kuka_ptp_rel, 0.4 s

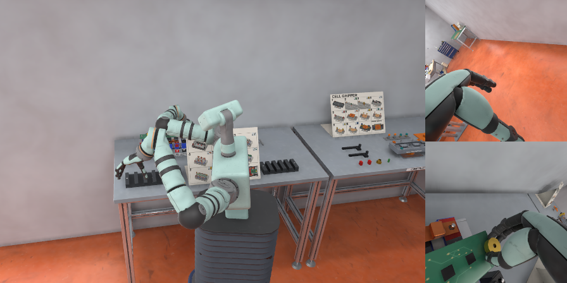R joints 105 21 118 103 -110 -61 71, 285 -607 132, 0 0 -100, -78 -63 0, 17, tips 8 29 104, 21 57 105, 7 60 105. L joints 115 95 -54 110 145 -124 88, 400 299 456, 0 0 -100, -100 0 0, 81, tips 13 10 103, 18 -89 104, 3 -90 105. Torso joints 244. Base. Camera 89 1380 1287, 2 -85 -52, -100 -4 4

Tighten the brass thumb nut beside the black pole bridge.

R: PTP_REL {A1 -0.04, A2 0.02, A3 0.01, A4 -0.10, A5 -0.01, A6 -0.04, A7 0.07}
R: GRIP(25.3)
R: SET_thumb({thumb_x -1.8, thumb_y -23.8, thumb_z 6.9})
R: SET_index({index_x 2.2, index_y 14.2, index_z 1.8})
R: SET_middle({middle_x -3.6, middle_y 13.6, middle_z 3.5})
L: PTP_REL {A1 0.00, A2 -0.08, A3 -0.03, A4 -0.04, A5 -0.03, A6 -0.01, A7 0.03}
